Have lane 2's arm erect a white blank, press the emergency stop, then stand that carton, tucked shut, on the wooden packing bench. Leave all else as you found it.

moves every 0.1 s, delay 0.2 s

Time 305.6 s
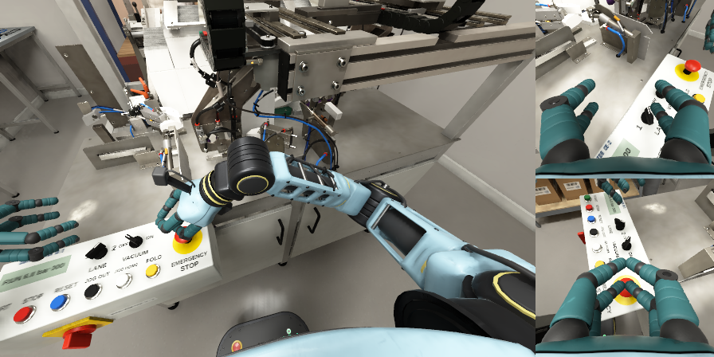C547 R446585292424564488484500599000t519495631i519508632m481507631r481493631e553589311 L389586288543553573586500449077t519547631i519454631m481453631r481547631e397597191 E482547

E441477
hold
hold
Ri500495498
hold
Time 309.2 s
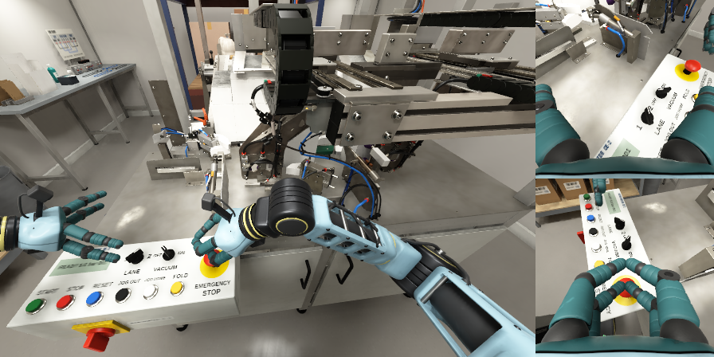C540 R467590304424564511514500599000t519495630i519508630m481507630r481493630e575592290 L412588317563553557567500426112t519594613i519407614m481407614r481593614e390600222 E500540

R501518499m500496499r500504499
R501515499
R501512499
R501503500
R502488500r500503499
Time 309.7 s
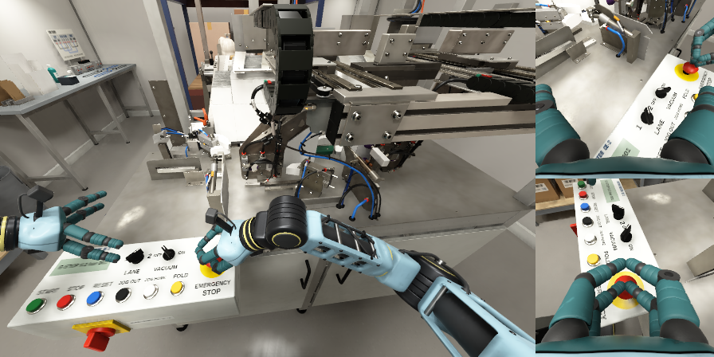C540 R466599304424564511514500599000t519495630i519508630m481507631r481494630e576596286 L412588317563553557567500426112t519594613i519407614m481407614r481593614e390600223 E500540

R506472500
R520467499500498501500
R536476497500496501500
R550488497500495501500
R557495497500494501500
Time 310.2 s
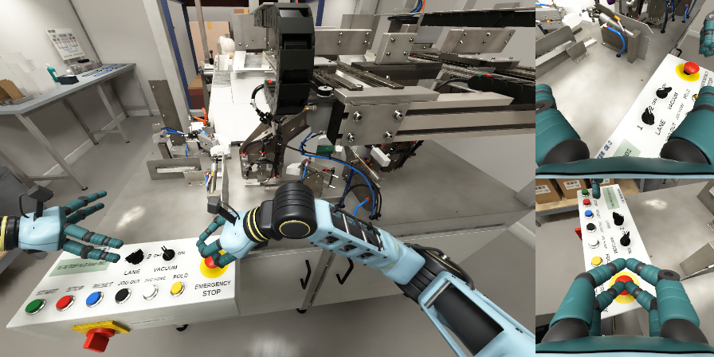C540 R470591304424564510514500599000t519495630i519508630m481506631r481493630e577593288 L412588317563553557567500426112t519594613i519407614m481407614r481593614e390599222 E500540

R559498498500494501500
R560499498500494501500
R560500498500494500500
R560500497500493500500
R560500497499493500500
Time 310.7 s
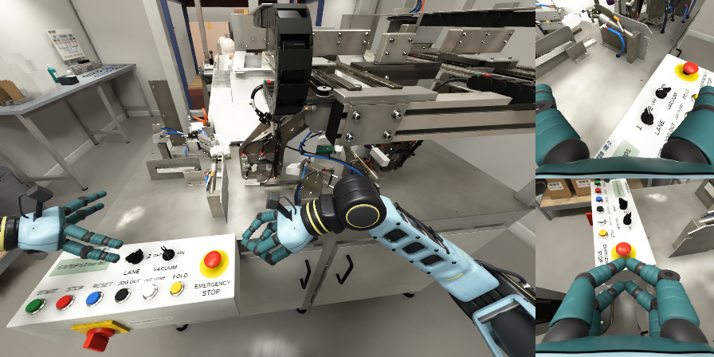C540 R495589303422562504505500600000t519495630i519508630m481506631r481493630e598591277 L412588317563553557567500426112t519594613i519407614m481407614r481593614e390600222 E500540

R560499498499494501500
R560499498499494501500e536472457
R557499498500494501500
R539499498m500497499
R519500498500497500500
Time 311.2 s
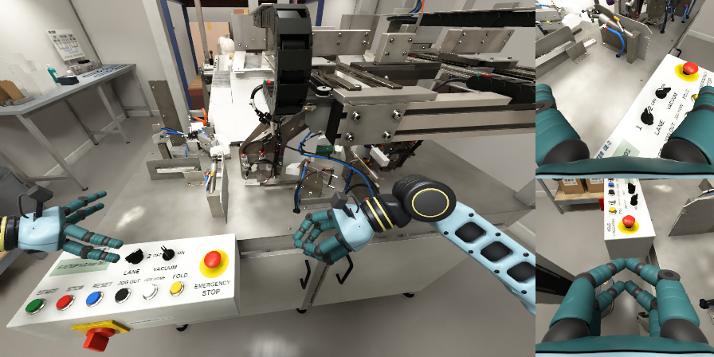C540 R522588303421561497496500600000t519495630i519508630m481506631r481493630e617583258 L411588317563553557567500426112t519594613i519407614m481407614r481593614e390600222 E500540

hold
R501500499
hold
Rm500497498
B500498500
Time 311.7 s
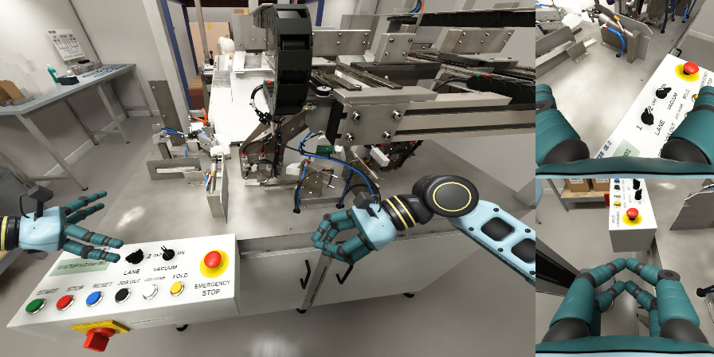C540 R529588302421561494493500600000t519495630i519508630m481507631r481493630e622577251 L411588317563553557567500426112t519594613i519407614m481407614r481593614e390599222 E500540

B500495500
B499492500
B499489500
B499485501
B499481501
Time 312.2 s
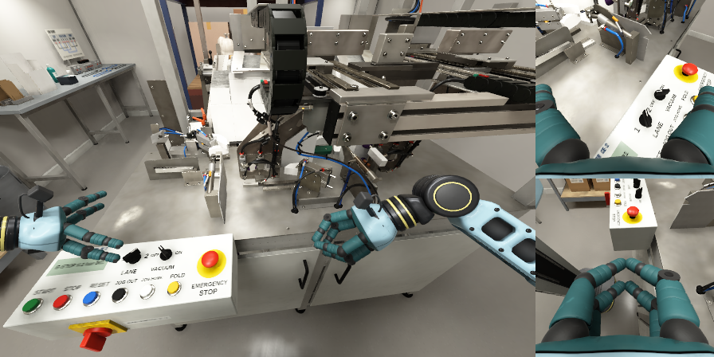C540 R529588302421561494493500600000t519495630i519508630m481507630r481494630e621577251 L412588317563553557567500426112t519594613i519407614m481407614r481593614e389600222 E500540

B499478501
B498475500
B498471500
B498468501
B498465501
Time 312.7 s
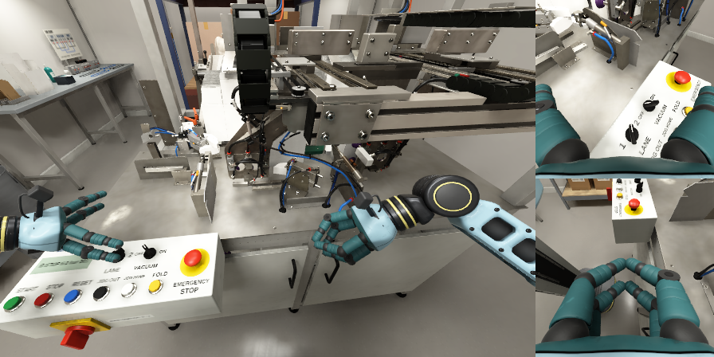C540 R529588302421561494493500600000t519495630i519508630m481507630r481494630e620577251 L412588317563553557567500426112t519594613i519407614m481407614r481593614e388600222 E500540

B498463501
B498460501
B497456501
B497453501
B497451501
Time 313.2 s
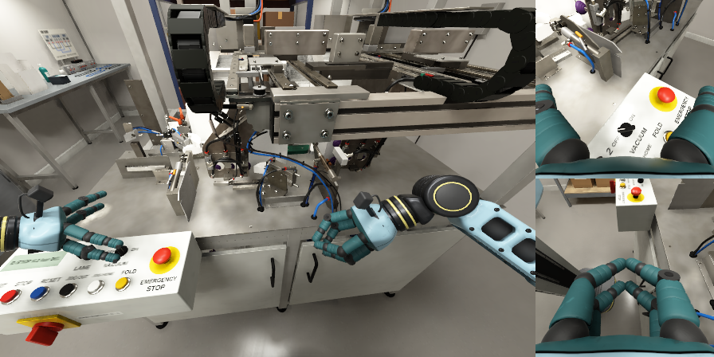C540 R529588302421561494493500600000t519495630i519508630m481507630r481494630e620577251 L412588317563553557567500426112t519594613i519407614m481407614r481593614e388600222 E500540

Rm500496499 B497449502
B496446502
B496443501
B496441501
B497439502
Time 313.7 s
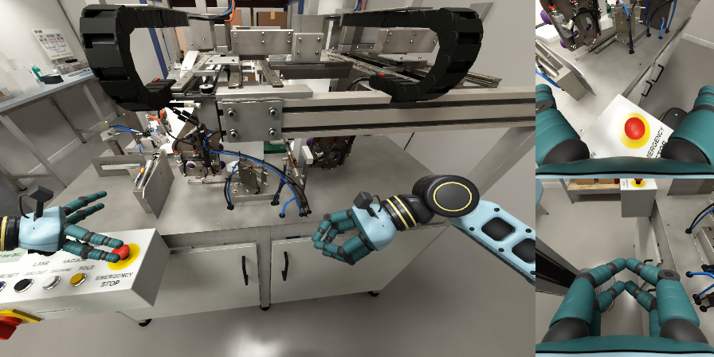C540 R529588302421561494493500600000t519495630i519508630m481507630r481494630e619577251 L412588317563553557567500426112t519594613i519407614m481407614r481593614e387600222 E500540

B496437502
B496435502
B496433502
B496432501
B495430501
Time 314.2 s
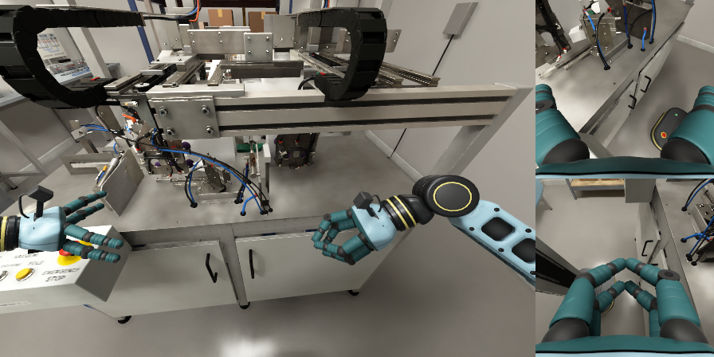C540 R529588302421561494493500600000t519495630i519508630m481507631r481493630e618577251 L412588317563553557567500426112t519594613i519407614m481407614r481593614e386600223 E500540

B495429502
B496428502
B496427502
B495426502
B495425502
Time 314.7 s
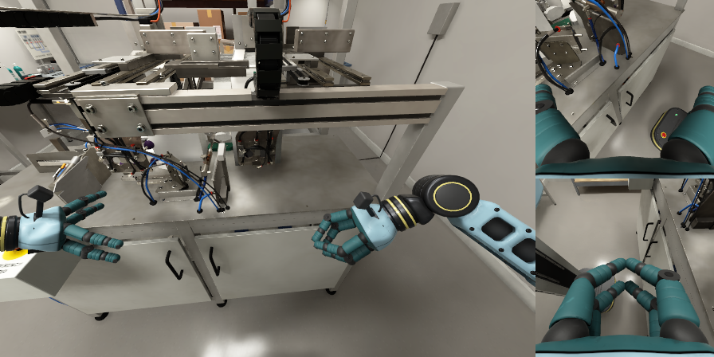C540 R529588302421561494493500600000t519495630i519508630m481507631r481493630e618577252 L412588317563553557567500426112t519594613i519407614m481407614r481593614e386600223 E500540

B495424502
B495424502
B495424502
B496424502
B496424502
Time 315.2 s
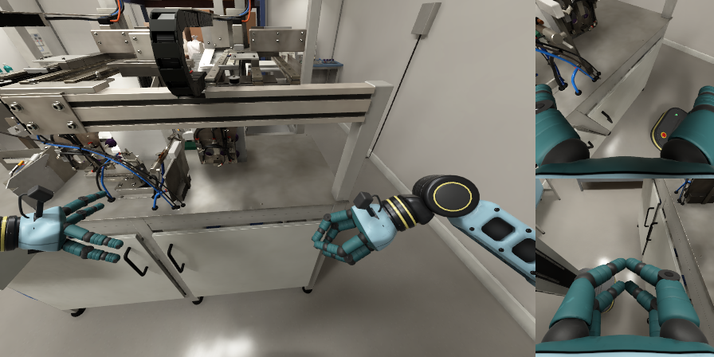C540 R529588302421561494493500600000t519495630i519508630m481507631r481493630e617577251 L411588317563553557567500426112t519594613i519407614m481407614r481593614e385600223 E500540

B495424502
B495424502
B495424502
B495425502
B496427502
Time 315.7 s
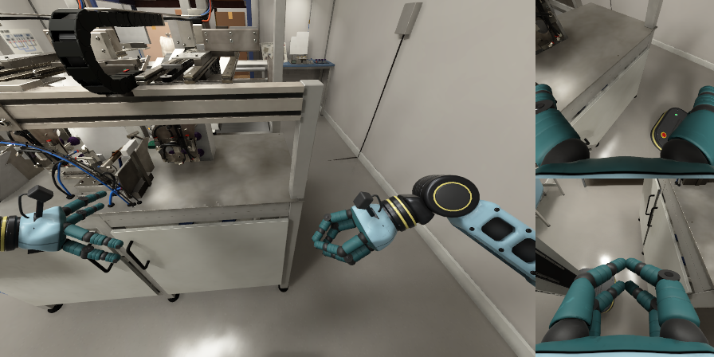C540 R529588302421561494493500600000t519495630i519508630m481507631r481493630e617577251 L411588317563553557567500426112t519594613i519407614m481407614r481593614e385600223 E500540

B496428502
B495428502
B495429502
B496431501
Rm500497499 B496433501
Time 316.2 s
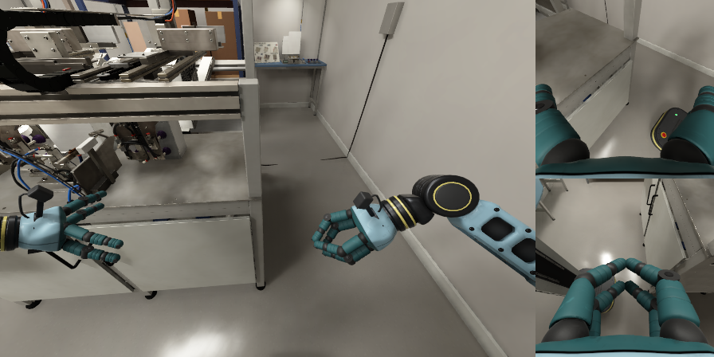C540 R529588302421561494493500600000t519495630i519508630m481507631r481493630e618577251 L412588317563553557567500426112t519594613i519407614m481407614r481593614e386599223 E500540

B496435502
B496436502
B496438502
B496440501
B496443501
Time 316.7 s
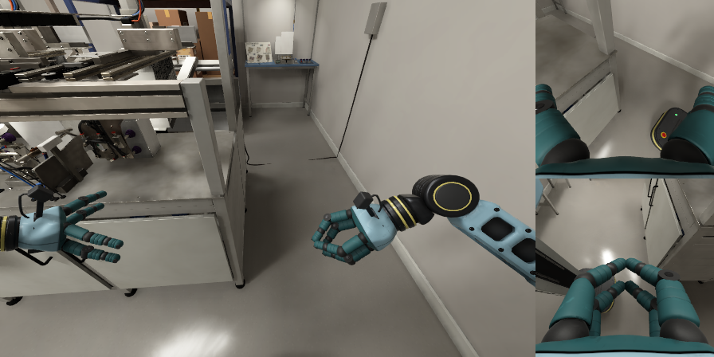C540 R529588302421561494493500600000t519495630i519508630m481507631r481494630e618577251 L411588317563553557567500426112t519594613i519407614m481407614r481593614e386599223 E500540

B497445501
B497447502
B497449502
B497452501
B497456501
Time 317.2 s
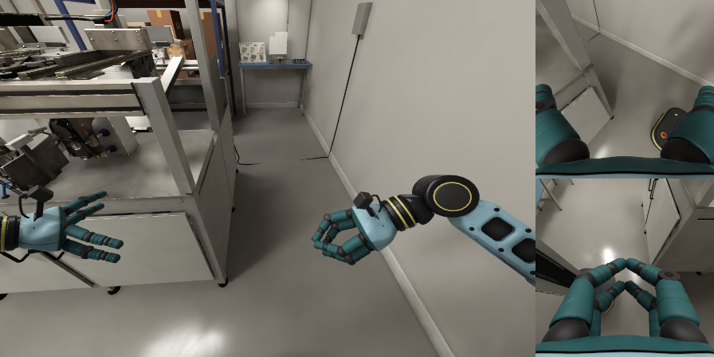C540 R529589302421561494493500600000t519495630i519508630m481507631r481494630e619577251 L411588317563553557567500426112t519594613i519407614m481407614r481593614e387600223 E500540

B497459501
B498461501
B498464501
B498467501
B498470501
